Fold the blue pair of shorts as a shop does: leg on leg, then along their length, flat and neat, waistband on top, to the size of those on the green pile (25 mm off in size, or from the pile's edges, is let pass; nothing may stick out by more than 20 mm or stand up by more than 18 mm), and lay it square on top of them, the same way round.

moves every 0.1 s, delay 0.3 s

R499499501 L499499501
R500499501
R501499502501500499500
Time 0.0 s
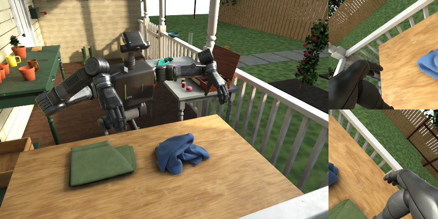C530 R452616428500600500555500416096t515488623i521606624m504606625r487607622l472604602e374611459 L566628502500600500445500584096t515512623i521394624m504394625r487393622l472396602e576618587

R504500503503500497500
R506501504505501494500
R509502505507501492500e496501501
R512503506510501490500e497500501
R515502508513502488500e496501501
R517501509516503485500e498503500
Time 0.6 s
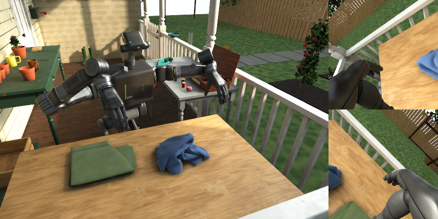C530 R455616430507600507554502416096t515488623i521606624m504606625r487607622l472604602e374612459 L566628502500600500445500584096t515512623i521394624m504394625r487393622l472396602e576618587

R518498510518504483500e495503501
R520495510521506481500e495504501
R520492510524507480500e495504501
R520487508528509478500e495504501
R519482504531510477500e493504502 L500499501
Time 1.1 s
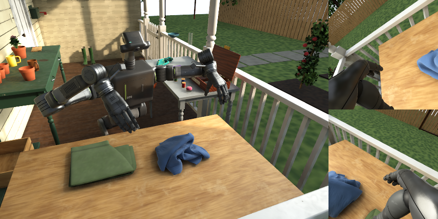C530 R466616435535588533551512415096t515488623i521606624m504606625r487607622l472604602e372613459 L566628502500600500445500584096t515512623i521394624m504394625r487393622l472396602e576618587

R517477499534512475500e492507502
R514471493538514474500e492508502
R510468484542516474500e493506502
R505464475546518473500e493506502
R500464467550518472500e493506502
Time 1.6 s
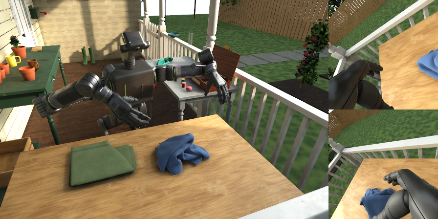C530 R477605436573536558545539420096t515488623i521606624m504606625r487607622l472604602e368615460 L566628502500600500445499584096t515512623i521394624m504394625r487393622l472396602e576619587

R498466463555517472500e494506502
R499470464558513474500e499506500
R504478473560507477500e505506497
R512487484562501480500e510505495
R520494496561495483500e513505494
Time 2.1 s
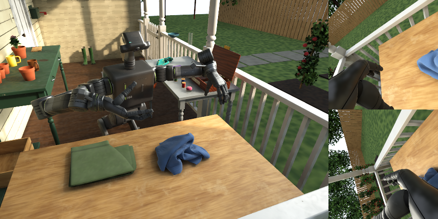C530 R478586420585458532553571453096t515488623i521606624m504606625r487607622l472604602e366617461 L566628502500600500445500584096t515512623i521394624m504394625r487393622l472396602e576619587

R525500503561491485500
R527506507561489487500
R529510508564488487500
R531516508568488488500
R532523506569490489500
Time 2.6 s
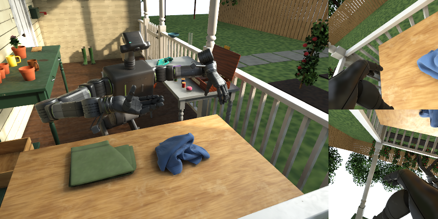C530 R487581411564435460576550541096t515488623i521606624m504606625r487607622l472604602e372620458 L566628502500600500445500584096t515512623i521394624m504394625r487393622l472396602e576619587

R531529505567493492500
R529535505564496495500
R528540507562499499500
R525544507560504502500e523499496
R521544507556509505500e524500497
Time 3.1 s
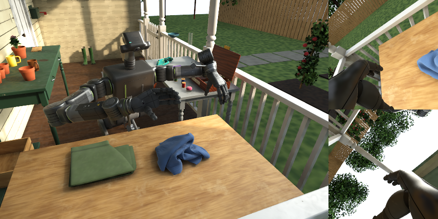C530 R504597412565499424570462560096t515488623i521606624m504606625r487607622l472604602e382623455 L566628502500600500445500584096t515512623i521394624m504394625r487393622l472396602e576619587

R515542506549512508500e525500497
R509536507542513509500e523497498
R505534509537514511500
R502528511533515511500
R499526515530515511500
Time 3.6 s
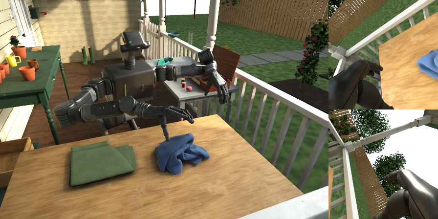C530 R514623416552568448578437496096t515488623i521606624m504606625r487607622l472604602e394622453 L566628502500600501445499584096t515512623i521394624m504394625r487393622l472396602e576619587

R496524517527515511500
R494520516523514512500
R492516514519514512500e517497502
R491511511515514511500e517498502
R490506507512513510500e515498502
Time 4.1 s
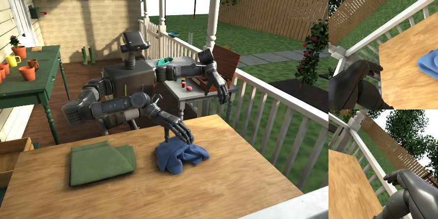C530 R513637424527595482579467448096t515488623i521606624m504606625r487607622l472604602e404619453 L566628502500600500445500584096t515512623i521394624m504394625r487393622l472396602e576618587

R489502503508513509500e513496502
R489499500505512508500e511495502
R490497499503511507500e510497502
R490496497502510505500e509498501
R491495497501508504500e507498501
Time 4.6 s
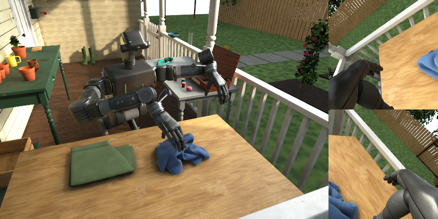C530 R507641428508600497567492426096t515488623i521606624m504606625r487607622l472604602e411618453 L566628502500600500445500584096t515512623i521394624m504394625r487393622l472396602e576618587

R493496498501507504500e507497502
R495496499501505503500e506497502
R496498500500503502500e504499501
R497499500500502501500
R498499500
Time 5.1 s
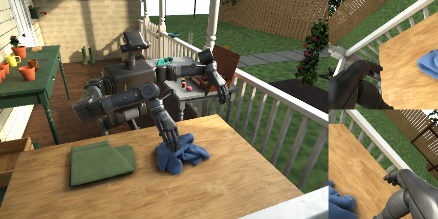C530 R504639427501600500556500417096t515488623i521606624m504606625r487607622l472604602e414616454 L566628502500600500445500584096t515512623i521394624m504394625r487393622l472396602e576618587

hold
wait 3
R498498500
hold
hold
hold
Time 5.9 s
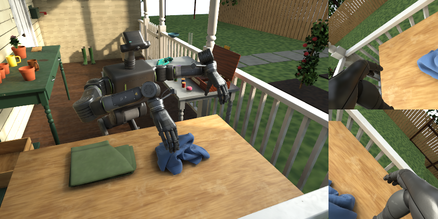C530 R503640427500600500554500416096t515488623i521606624m504606625r487607622l472604602e414616454 L566628502500600500445500584096t515512623i521394624m504394625r487393622l472396602e576618587

R502499501500499500500t500501500r500499500l500499500
R506499502t500507502i500497501m500498500r500497500l500498501
R511499503500499500500t500502501i500498501r500498500l500499501
R514500504500498500500t500509502i500497501r500495500l500497502
R516502504t500519502i500492502m500495500
R518503504500498499500t500504500i500496500r500496500l500498501
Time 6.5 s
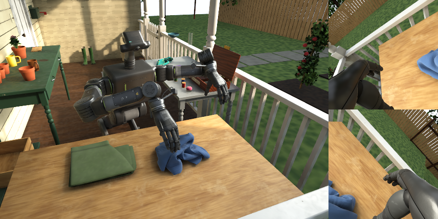C530 R505640427500600500555500417096t515492624i521604625m504605625r488604622l472603603e417616454 L566628502500600500445500584096t515512623i521394624m504394625r487393622l472396602e576618587

R517504504500498499500i500499499m500495500r500496500l500497502
R517505505500498500500t500494498i500501498m500495500r500495500l500496502
R517506505500498500500t500500499i500499498m500495500r500495500
R516506505499498500500t500504500i500496498m500495500r500495500l500497501
R515507505499498499500t500504500i500499499m500495500r500496500l500496501
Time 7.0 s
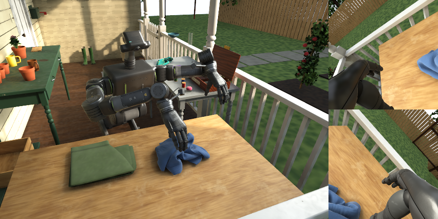C530 R515642429500600500558501419084t515498625i521596627m504599625r488597622l472598606e425617456 L566628502500600500445500584096t515512623i521394624m504394625r487393622l472396602e576618587

R515508505500498499500t500505500i500496500m500495500r500495500
R515509505500498500500i500496500m500495500r500496500l500497502
R514510506500498500500t500508500i500495500m500498500r500495500l500496502
R514511507500498499500t501521499i500488500m500494500r500496500l501495502
R513511507500498499500t500503500i500496500m500496500r500496500l501494501
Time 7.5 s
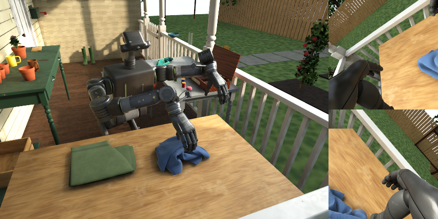C530 R524646431500600500561500421071t515504625i521590625m504591625r488590622l472593608e432619459 L566628502500600500445500584096t515512623i521394624m504394625r487393622l472396602e576618587

R513511507500498500500t500499500i500497500m500495500r500496500
R513512507500498500500t499501500i500498500m500499500r500494500l500495500e511503506
R512513508500498500500t500515498i500492499m500497499
R511513508500498499500t500503500i500496500m500495500l500497500
R511515509t500499500i500497500r500496500l500497500
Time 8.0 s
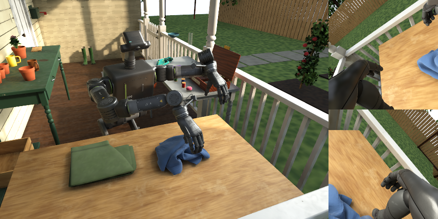C530 R532653434500600500564500423056t515512625i521582625m504585625r488583622l473585609e438621461 L566628502500600500445500584096t515512623i521394624m504394625r487393622l472396602e576618587

R511518509500499500500t500498501i500497501m500496501r500495500l500497500
R511522509t500501500i500496500m500495500r500495500l500497500
R510527509t500504500i500495500m500495500r500495500l500497500
R509528508m500495500r500496500l500497500
R508527508t500504500i500497500m500495500r500496500l500497500
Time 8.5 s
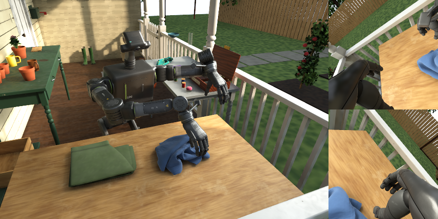C530 R538661438500600501566500425044t515518624i521576626m504579625r488577622l473580610e442624463 L566628502500600500445500584096t515512623i521394624m504394625r487393622l472396602e576618587

R506521506t500502500m500499500l500496500
R503515504t501511498i500493499m500497499
R501507502t500501500i500499500m500498500l500500499
Rt500505499i500497499l500499500
R499498501t499495501i500503501
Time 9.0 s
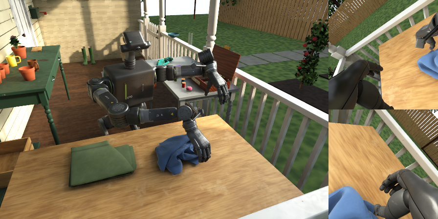C530 R543675441500600500566500425031t515525624i521569625m504573625r488571622l473574610e447632466 L566628502500600500445500584096t515512623i521394624m504394625r487393622l472396602e576618587

Ri500502500
hold
R498501500
R498503500500499500500
R498505500
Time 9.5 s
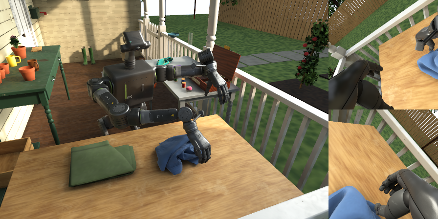C530 R543675442500600500566500425031t515524624i521570625m504571625r488571622l473573609e447633466 L566628502500600500445500584096t515512623i521394624m504394625r487393622l472396602e576618587

R498505501500499499500e498500498
R497505501499499499500e498501498
R497504501499498500500
R497504502500498500500
R497504503501498500500
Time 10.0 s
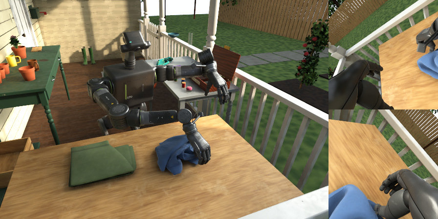C530 R543678442500600500567500426032t515523624i521570625m504571625r488571622l473573609e446634466 L566628502500600500445500584096t515512623i521394624m504394625r487393622l472396602e576618587

R496504503
R496504502500498500500
R495504502
R495503504
R495502504500499500500
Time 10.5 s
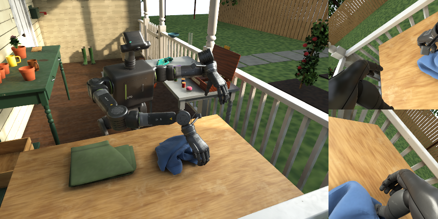C530 R542681443500600500570500428032t515523624i521570625m504571625r488571622l473573609e444635465 L566628502500600500445500584096t515512623i521394624m504394625r487393622l472396602e576618587

R495502504
R494501504500499500500
R494501504500499500500
R494500504t501500500
R494500504500499500500
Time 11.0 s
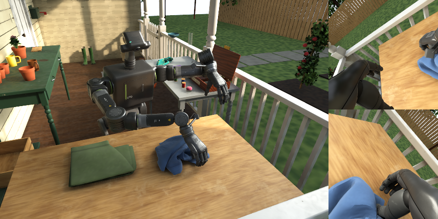C530 R540683444500600500571500429032t515523624i521570625m504571625r488571622l473573609e443636464 L566628502500600500445500584096t515512623i521394624m504394625r487393622l472396602e576618587

R494500505
R495500504
R495500504t500499500
R496499502500499500500
hold
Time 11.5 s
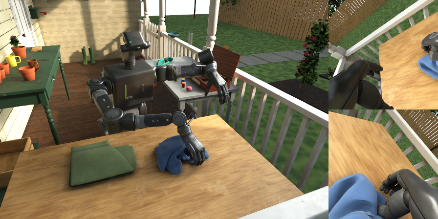C530 R537683447500600500572500431031t515524624i521570625m504571625r488571622l473573609e440637463 L566628502500600500445500584096t515512623i521394624m504394625r487393622l472396602e576618587

hold
Rt499498500
R499499501
R499500501
R499502501
R499502500
R499502500
R498502501
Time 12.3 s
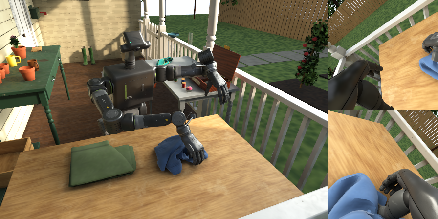C530 R537684447500600500573500431032t515523624i521570625m504571625r488571622l473573609e439638462 L566628502500600500445500584096t515512623i521394624m504394625r487393622l472396602e576618587

R498502501
R499502500
hold
hold
R498501500t501499500
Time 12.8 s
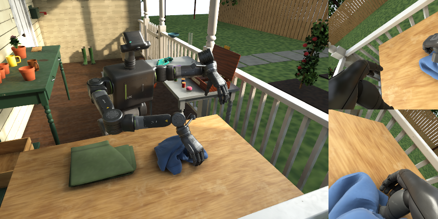C530 R537685447500600500573500431032t514524624i521570625m504571625r488571622l473573609e439639462 L566628502500600500445500584096t515512623i521394624m504394625r487393622l472396602e576618587

R498502500t501499501
hold
Rt501499501
hold
Rt502498500
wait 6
Rt501502500m500499500r500496500l500496500
Rt501514497i500494499m500496499r500494500l500494500
Rt502524493i500489497m500494498
Rt503525492i500487497m500493498
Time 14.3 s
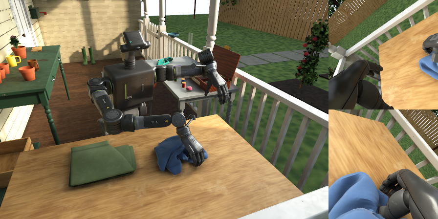C530 R537685447500600500573500431032t515523624i521570625m504571625r488570622l473572610e439639462 L566628502500600500445500584096t515512623i521394624m504394625r487393622l472396602e576618587

Rt502520492i500489497m500493498r500497500l500497500
R499500501t501508498i500494499m500495499r500497500l500496500
Rt500501500i500495499m500497500r500496500l500496500
R499501501t499496502i500498500m500499501r500496500l500497500
R499502500t499494503i500498500r500496500l500497500
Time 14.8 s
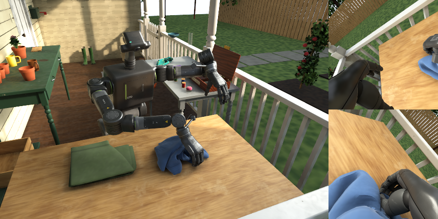C530 R537686447500600500573500431000t517546618i521560623m504562623r488563622l472565610e439639462 L566628502500600500445500584096t515512623i521394624m504394625r487393622l472396602e576618587

Rt499493504i500500501m500500501
R498502500t499493503i500501501l500498500
Rt499493503r500499500l500498500
Rt499493502l500499500
Rt499491503i500502501m500501501r500502500l500502500
Rt499489503i500504501m500502501r500505500l500506500
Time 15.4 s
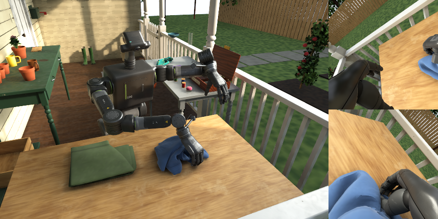C530 R537687447500600500573500431004t516542621i521560624m504562625r488558622l472560610e439639463 L566628502500600500445500584096t515512623i521394624m504394625r487393622l472396602e576618587

Rt499488503i500504501m500503501r500506500l500507500
Rt499488503i500504501
R498503501t500487503m500502500
Rt500489503i500500501m500499500r500499500l500498500
R498503501t500489503i500499500
R497503501t500495502i500498500m500499500r500496500l500495500
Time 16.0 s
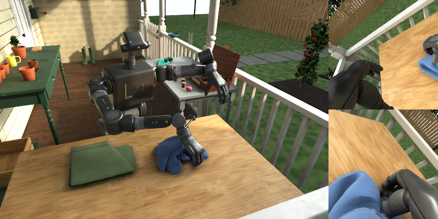C530 R537686447500600500573500431014t515535623i521564626m504564626r488564622l472567610e439639463 L566628502500600500445500584096t515512623i521394624m504394625r487393622l472396602e576618587

R497503501t501504499i500495498m500498499r500494500l500494500
Rt501512496i500491497m500496498
R498502500t500499501i500498500m500499500r500499500l500499500
Rt501506498i500496499m500498499r500498500l500498500
Rt502518492i499490496m500495498
R498502500t504528485i499483492m500491496r500497500l500497500
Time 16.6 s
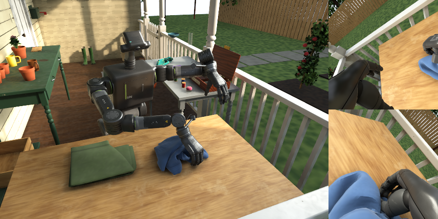C530 R537686447500600500573500431004t515540622i521557624m504561624r488558622l472560610e439639462 L566628502500600500445500584096t515512623i521394624m504394625r487393622l472396602e576618587

Rt503524488i499485494
Rt503522489i499486494m500494498
Rt503520491i499487495r500499500
R499502500t502517493i499488496m500495499r500499500l501499500
Rt502513495i499489497m501496499r500498500
Rt501510496i499491497l500498500
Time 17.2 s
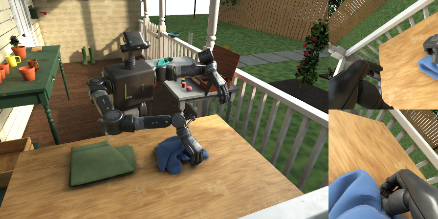C530 R537686447500600500573500431000t515543622i521557625m504558624r488555622l472557610e439639462 L566628502500600500445500584096t515512623i521394624m504394625r487393622l472396602e576618587

R498503500t501507498i500493498m500497500r500498500
Rt502512496i500490497m500496499
Rt502514494i500489496m500495498
R498502500t503523489i499484494m501492497l500499500
Rt504531483i498479491m501490496r500499500
Rt504531482i498479490
Rt504532482i497479490m500489495l501499500
Ri497478490r500499500
Rl500499500
Rr500499500l500499500
Rt505532481i498477489m501489495
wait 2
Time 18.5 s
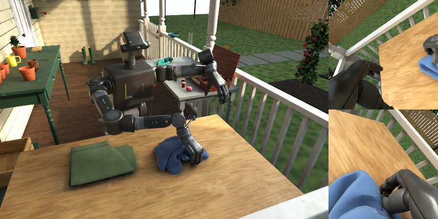C530 R537686447500600500573500431000t515544622i521557626m504557625r488551622l472553610e439639463 L566628502500600500445500584096t515512623i521394624m504394625r487393622l472396602e576618587

R498500499
R499497498r500499500
R500491497m500488495l500499500
R501486497
R501482497
R501481496
R501482496
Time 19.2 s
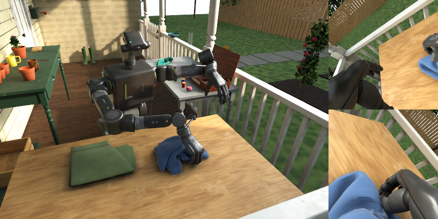C530 R537684446500600500573500431000t514545622i521556626m503556625r488550622l472552610e440638463 L566628502500600500445500584096t515512623i521394624m504394625r487393622l472396602e576618587

R502484496
R501487497
R500490499
hold
R499497500
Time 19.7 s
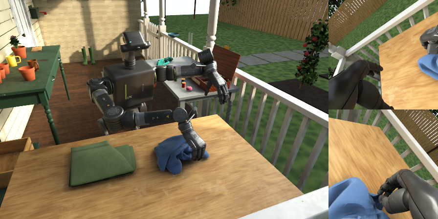C530 R539676444500600500573500431000t514545622i521556626m503556625r488550622l472552610e441634463 L566628502500600500445500584096t515512623i521394624m504394625r487393622l472396602e576618587

hold
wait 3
R498495500
R498489500500500499500
R497482499499501499500
R497477499499501499500
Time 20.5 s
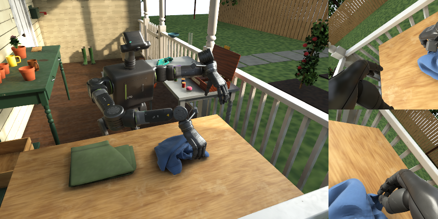C530 R539674444500600500573500431000t514545622i521556626m503556625r488550622l472552610e441633463 L566628502500600500445500584096t515512623i521394624m504394625r487393622l472396602e576618587

R496473499499500499500
R496471499499500498500e498485498
R495472499e498484498
R495472499499500499500
R496471499499500499500
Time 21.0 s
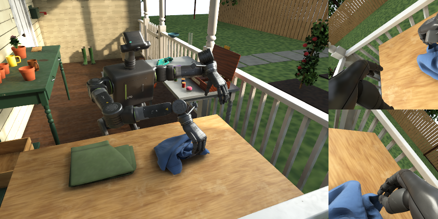C530 R538663443502600498572498431000t514545622i521556626m503556625r488550622l472552610e440628462 L566628502500600500445500584096t515512623i521394624m504394625r487393622l472396602e576618587

R496471499498500498500
R495472500498501498500
R494471500497501497500
R493472501497501497500
R492472501497501497500
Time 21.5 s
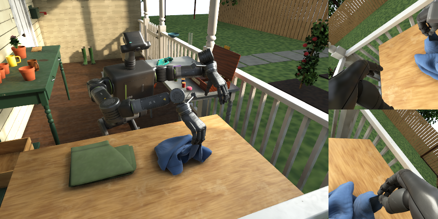C530 R536649443504600496572494430000t514545622i521556626m503556625r488550622l472552610e439621461 L566628502500600500445500584096t515512623i521394624m504394625r487393622l472396602e576618587

R492473502497501497500e494486499
R492472503497501497500
R491472504497500497500
R490472504497501496500
R490472503497501496500
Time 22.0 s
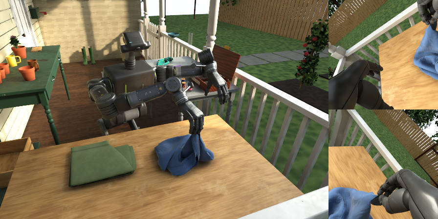C530 R533635443509599490570486430000t514545622i521556626m503556625r488550622l472552610e436614461 L566628502500600500445500584096t515512623i521394624m504394625r487393622l472396602e576618587

R490472504497501497500
R490472505497501497500
R490472505497501497500i498477489
R490472504497501497500
R490472504497501497500e492487501
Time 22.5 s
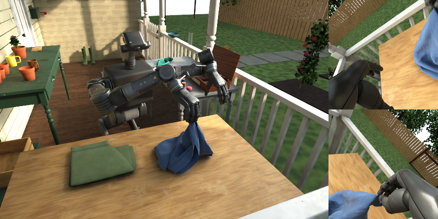C530 R529621445515598484568478430000t514545622i521556626m503556625r488550622l472552610e432609460 L566628502500600500445500584096t515512623i521394624m504394625r487393622l472396602e576618587

R490473504497501497500e494486502
R490472504497501497500e493487502
R491471504497501496500
R491473504497500496500
R491472503496500496500
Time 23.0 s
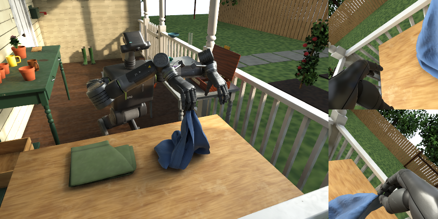C530 R525607447520596478565470430000t513545622i521556626m503556625r488550622l472552610e429602461 L566628502500600500445500584096t515512623i521394624m504394625r487393622l472396602e576618587

R491472503496501496500
R491472503496501497500
R491472504496501497500
R490472503496500496500
R490472503497500496500e495487504
